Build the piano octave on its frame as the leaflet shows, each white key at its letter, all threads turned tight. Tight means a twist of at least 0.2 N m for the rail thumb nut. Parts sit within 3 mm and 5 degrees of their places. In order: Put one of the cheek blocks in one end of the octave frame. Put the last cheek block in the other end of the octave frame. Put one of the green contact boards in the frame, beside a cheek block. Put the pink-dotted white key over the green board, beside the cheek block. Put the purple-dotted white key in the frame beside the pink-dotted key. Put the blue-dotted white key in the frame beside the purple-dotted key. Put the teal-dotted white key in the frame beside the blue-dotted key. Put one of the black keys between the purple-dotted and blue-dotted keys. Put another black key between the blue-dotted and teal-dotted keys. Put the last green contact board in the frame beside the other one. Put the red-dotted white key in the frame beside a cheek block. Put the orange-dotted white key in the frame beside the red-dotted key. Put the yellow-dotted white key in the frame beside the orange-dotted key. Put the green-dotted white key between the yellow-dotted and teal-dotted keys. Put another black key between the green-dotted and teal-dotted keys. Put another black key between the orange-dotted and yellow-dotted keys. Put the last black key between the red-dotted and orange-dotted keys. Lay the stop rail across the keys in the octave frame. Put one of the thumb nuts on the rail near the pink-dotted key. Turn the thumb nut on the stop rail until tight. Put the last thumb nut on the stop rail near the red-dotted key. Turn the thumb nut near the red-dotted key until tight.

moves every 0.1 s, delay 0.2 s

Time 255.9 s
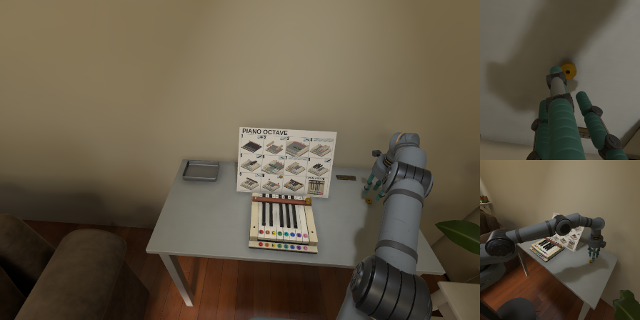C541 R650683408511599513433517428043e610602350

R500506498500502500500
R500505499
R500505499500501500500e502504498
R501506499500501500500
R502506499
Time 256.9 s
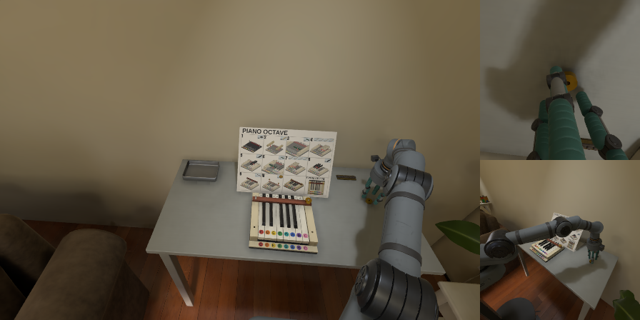C541 R650689407512599513431517430043e611604349

R500505500
hold
hold
hold
R500500500500500500485
hold
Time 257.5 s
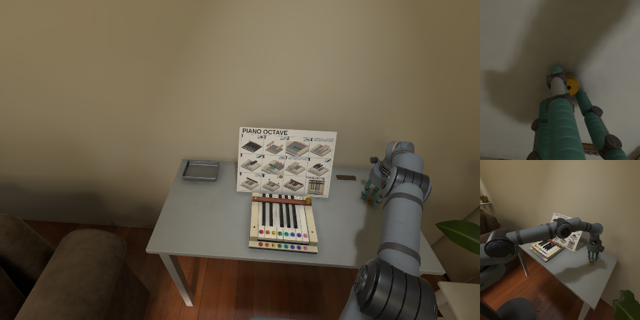C541 R650691407512599513431517430043e611606349

hold
hold
hold
hold
hold
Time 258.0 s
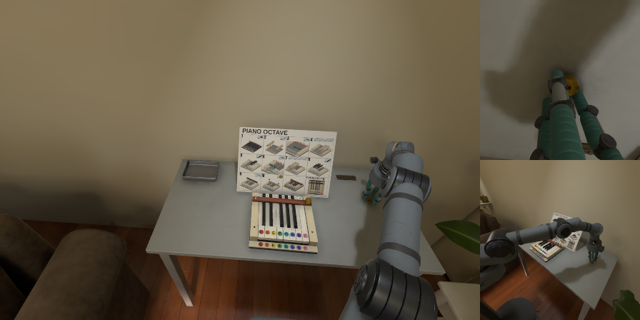C541 R650691407512599513431517430032e611607349

R500500500500500500506
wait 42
R500499500500500500490
R500491500
R500481500
R499467499
R496459499
R483458498
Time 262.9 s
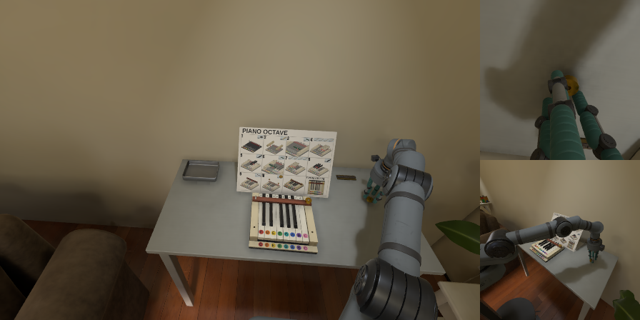C541 R650687407512598513431517430032e611604349

R468465498
R455478498
R448492497e475471493
R446499497
R447500497
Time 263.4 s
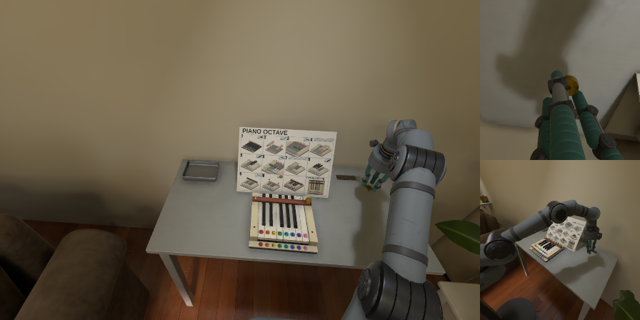C541 R638669407512598513431518430031e604584346

R446499498
R445500498
R446500498
R446500497
R446500498
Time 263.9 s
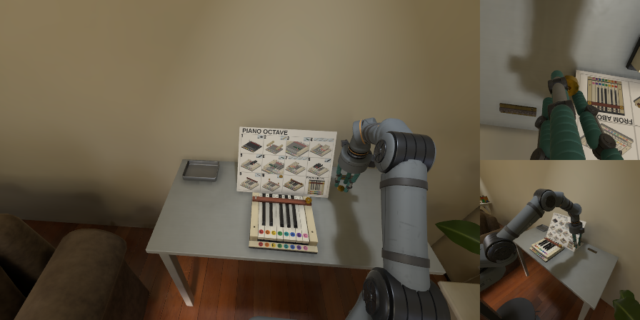C541 R608668406512598513431518430031e588573343

R446500498
R446500498e472498500
R446500498
R447500498
R446500498500500501500
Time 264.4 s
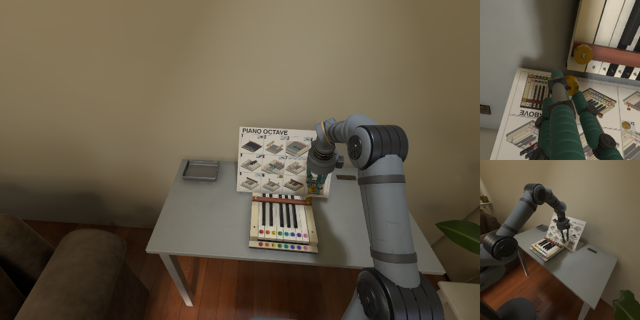C541 R578668405511599513431517430031e572569343

R446500498
R446500498
R446500498
R447500499
R450500499
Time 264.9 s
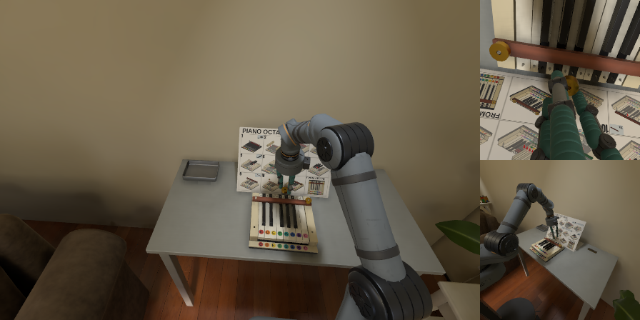C541 R549668404511599513431517430031e555569344

R456501498
R469504498
R483508500
R493507500
hold
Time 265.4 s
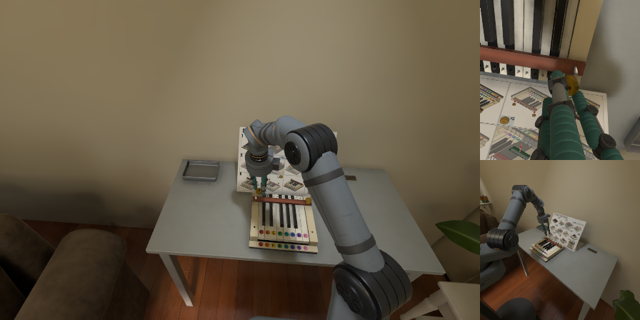C541 R524669404511599513431517430031e539571346

hold
hold
hold
hold
hold
hold
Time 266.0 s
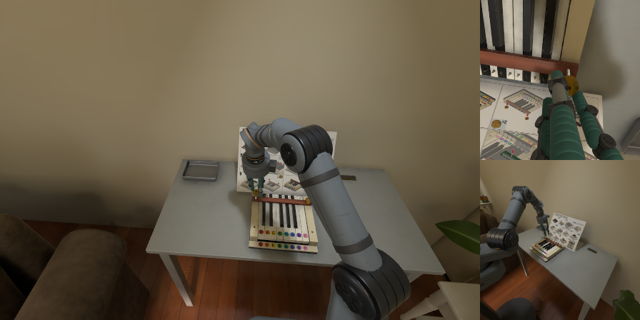C541 R522671404510599513431516430031e538572347

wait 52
R499502501
R499505501
R500506500
R500506500
R500505500
R500505500
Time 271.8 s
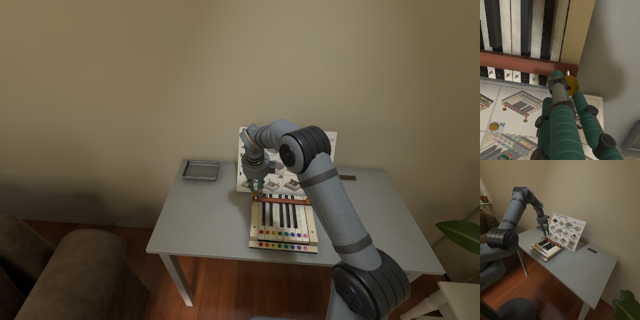C541 R522673404510599513431516430031e538573347

R500500500
hold
hold
hold
hold
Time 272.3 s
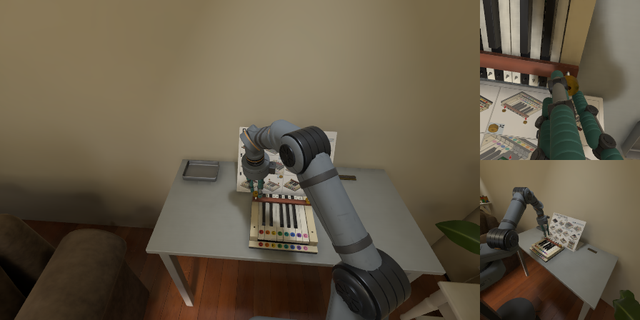C541 R522673404510599513431516430031e538574347

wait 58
R500500500499500499500
hold
R500501500
R500503500
R500505500
R500500500
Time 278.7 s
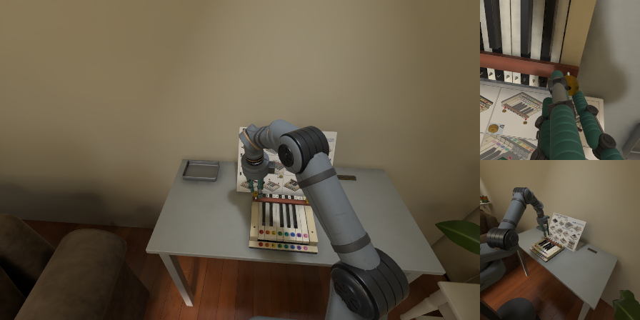C541 R522673404511599512431516430031e537574348

hold
hold
hold
hold
hold
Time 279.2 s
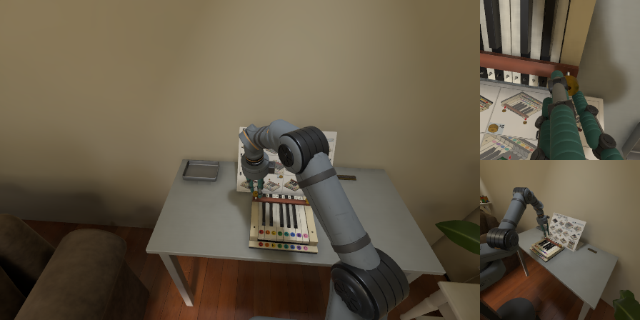C541 R522673404511599512431516430031e537574348

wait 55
R500501500
R500502500
hold
R500502499
hold
hold
hold
hold
hold
hold
R500502500
hold
hold
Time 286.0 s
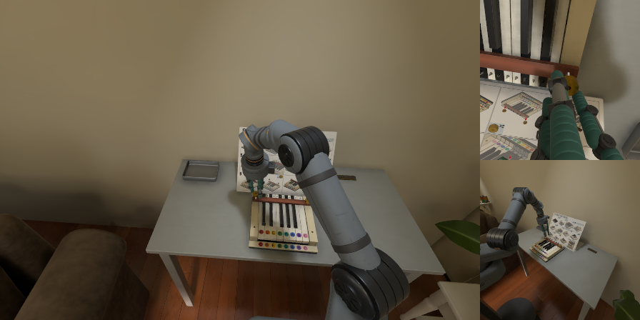C541 R522673404511599512431517430031e537574348

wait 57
R500502499
hold
R500502498
hold
hold
hold
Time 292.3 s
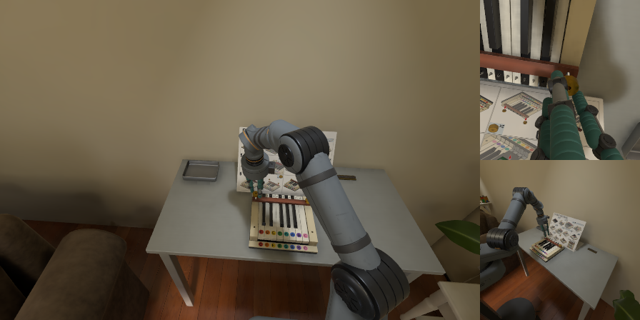C541 R522673404511599512431517430031e537574348

hold
R500500500
R500501501
R500502502
hold
R500501502
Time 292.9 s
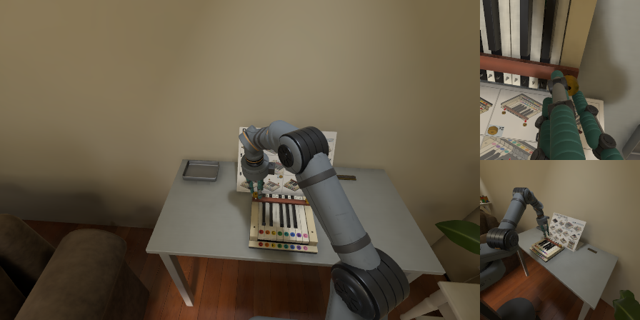C541 R522674404511599512431516430031e537574348

R500502502
hold
R499502503
hold
R499501502
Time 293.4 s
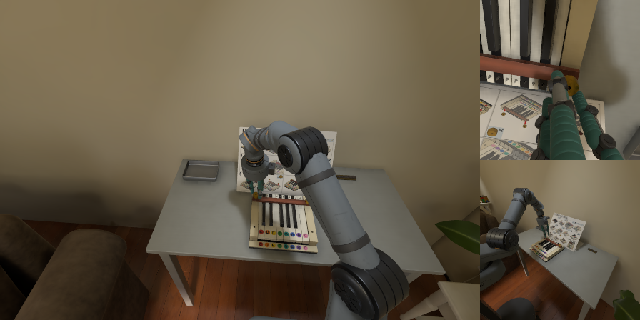C541 R522675404511599511431516430031e537575349

hold
R499501501
R499502501
hold
hold
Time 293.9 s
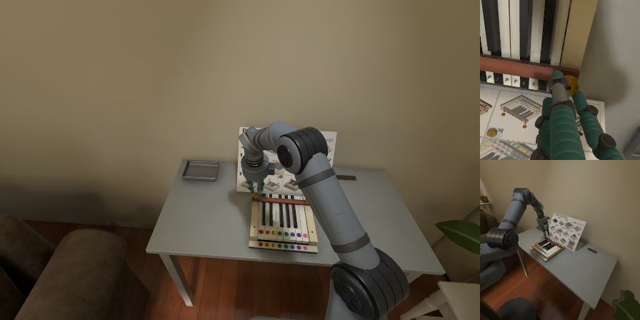C541 R522675404511599512431516430031e537575349

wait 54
R500502501
R500504501
R500504501
R500500500
R500500501
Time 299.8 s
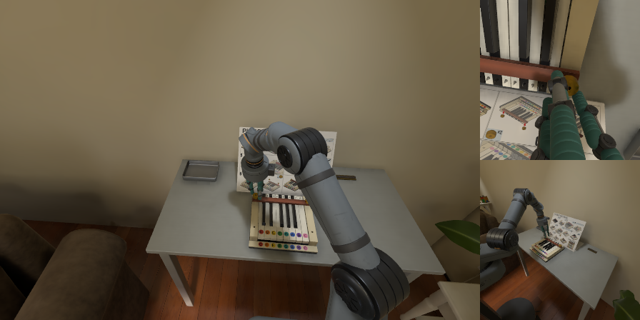C541 R522676404511599512431516430031e537575349

hold
hold
hold
hold
hold
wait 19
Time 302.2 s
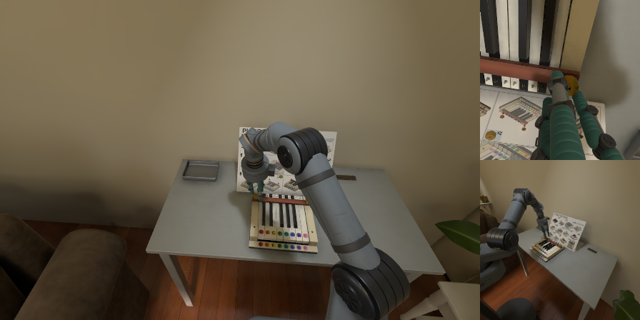C541 R522676404511599512431516429031e537575349

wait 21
R500500501500500500510
R499500502500500500507
hold
hold
hold
R500493499
R500484500
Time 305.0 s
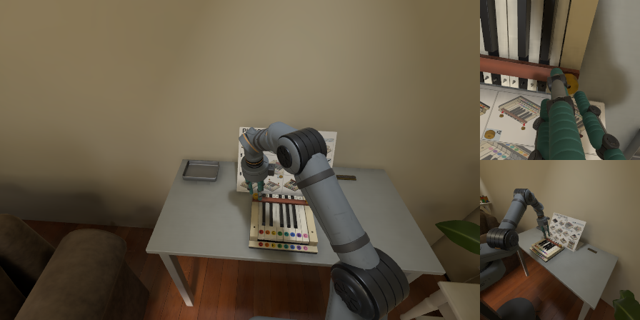C541 R522676404511599512431516429038e536576349

R500483500500489500500
R499488500499475500500
R499495499498466500500
R499499500498462501500
R499501499498460501500
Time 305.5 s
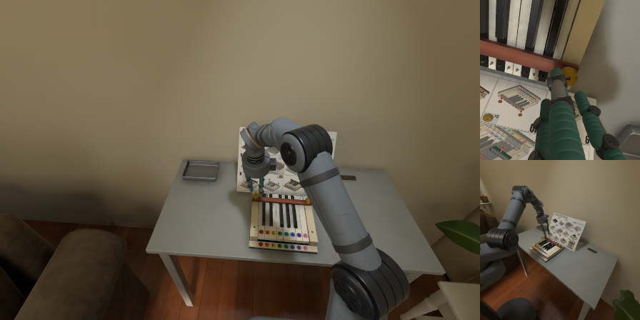C541 R522670404509599513445516418038e538572347

R499500500498459500500
R499499499498459500500
R499500499498459501500
R499500499498459501500
R499500499499459500500
